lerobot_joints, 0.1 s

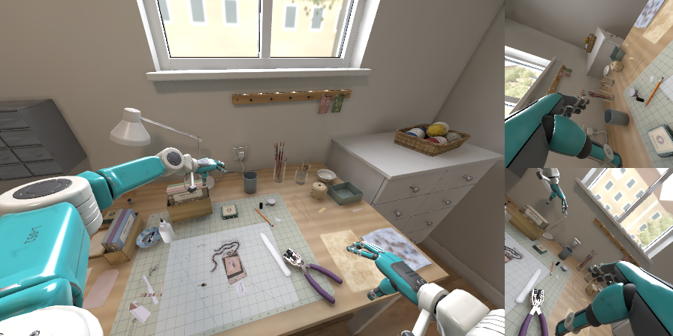R joints 40 52 -50 119 -123 35 -164, 347 -46 275, 19 43 -88, 68 59 44, 63, tips 10 -8 81, 14 69 82, 3 70 83, -8 70 80, -19 69 68. L joints 72 77 -79 72 121 -29 -57, 417 378 288, 38 11 -92, -85 43 -30, 63, tips 10 8 81, 14 -69 82, 3 -70 83, -8 -70 80, -19 -69 68. Torso joints 449. Camera 106 48 610, 72 43 -55, 52 -86 0
{"right_j1.pos": 39.5, "right_j2.pos": 52.1, "right_j3.pos": -49.9, "right_j4.pos": 119.5, "right_j5.pos": -122.7, "right_j6.pos": 35.2, "right_j7.pos": -164.3, "right_grip.pos": 100, "right_thumb_x.pos": 9.8, "right_thumb_y.pos": -7.6, "right_thumb_z.pos": 81.3, "right_index_x.pos": 13.9, "right_index_y.pos": 69.4, "right_index_z.pos": 82.1, "right_middle_x.pos": 2.6, "right_middle_y.pos": 69.8, "right_middle_z.pos": 82.7, "right_ring_x.pos": -8.3, "right_ring_y.pos": 70.1, "right_ring_z.pos": 80.3, "right_little_x.pos": -18.6, "right_little_y.pos": 68.6, "right_little_z.pos": 67.6, "left_j1.pos": 72.0, "left_j2.pos": 77.4, "left_j3.pos": -78.6, "left_j4.pos": 71.7, "left_j5.pos": 121.1, "left_j6.pos": -28.6, "left_j7.pos": -57.1, "left_grip.pos": 100, "left_thumb_x.pos": 9.9, "left_thumb_y.pos": 7.6, "left_thumb_z.pos": 81.3, "left_index_x.pos": 13.9, "left_index_y.pos": -69.4, "left_index_z.pos": 82.1, "left_middle_x.pos": 2.6, "left_middle_y.pos": -69.7, "left_middle_z.pos": 82.7, "left_ring_x.pos": -8.3, "left_ring_y.pos": -70.2, "left_ring_z.pos": 80.2, "left_little_x.pos": -18.6, "left_little_y.pos": -68.7, "left_little_z.pos": 67.6, "t1.pos": 449.5}

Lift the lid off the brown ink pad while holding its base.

{"right_j1.pos": 44.7, "right_j2.pos": 51.1, "right_j3.pos": -54.7, "right_j4.pos": 117.4, "right_j5.pos": -121.8, "right_j6.pos": 36.6, "right_j7.pos": -167.2, "right_grip.pos": 100, "right_thumb_x.pos": 9.8, "right_thumb_y.pos": -7.6, "right_thumb_z.pos": 81.3, "right_index_x.pos": 13.9, "right_index_y.pos": 69.4, "right_index_z.pos": 82.1, "right_middle_x.pos": 2.6, "right_middle_y.pos": 69.8, "right_middle_z.pos": 82.7, "right_ring_x.pos": -8.3, "right_ring_y.pos": 70.0, "right_ring_z.pos": 80.3, "right_little_x.pos": -18.6, "right_little_y.pos": 68.6, "right_little_z.pos": 67.6, "left_j1.pos": 74.5, "left_j2.pos": 74.9, "left_j3.pos": -78.8, "left_j4.pos": 68.6, "left_j5.pos": 116.8, "left_j6.pos": -35.5, "left_j7.pos": -61.6, "left_grip.pos": 100, "left_thumb_x.pos": 9.9, "left_thumb_y.pos": 7.6, "left_thumb_z.pos": 81.4, "left_index_x.pos": 13.9, "left_index_y.pos": -69.4, "left_index_z.pos": 82.1, "left_middle_x.pos": 2.6, "left_middle_y.pos": -69.7, "left_middle_z.pos": 82.7, "left_ring_x.pos": -8.3, "left_ring_y.pos": -70.2, "left_ring_z.pos": 80.2, "left_little_x.pos": -18.6, "left_little_y.pos": -68.7, "left_little_z.pos": 67.6, "t1.pos": 451.3}
